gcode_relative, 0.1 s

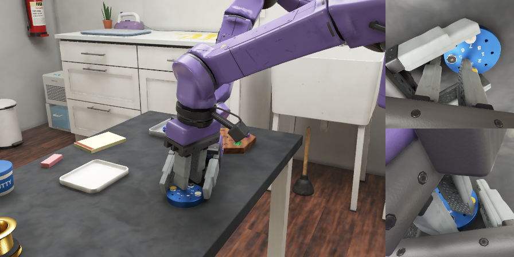R 583 -91 23, 47 79 -39, 86 -51 0, 69. L 572 -116 26, 8 -15 -99, 87 50 0, 25. Camera 725 498 348, -24 -91 -33, -96 26 -1

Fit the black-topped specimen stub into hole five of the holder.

T1 G91 G1 X0.0 Y0.0 Z0.0 A0.0 B0.0 C0.0 S63.3
T2 G91 G1 X0.0 Y0.0 Z0.0 A0.0 B0.0 C0.0 S26.7
